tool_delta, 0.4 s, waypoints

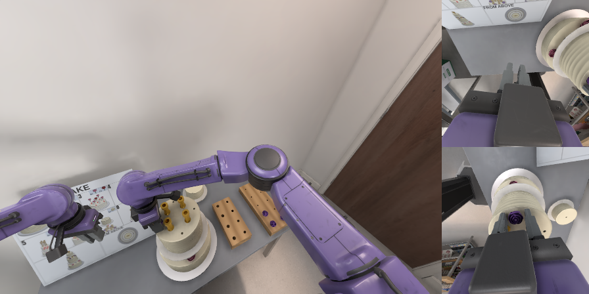R -222 533 233, 0 100 0, -45 0 89, 39. L -406 530 186, 0 100 0, 98 0 21, 14. Base. Camera 828, 0 63 77, 100 0 0

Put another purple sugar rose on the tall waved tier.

R491499430500500500500 L500500500 B500500500
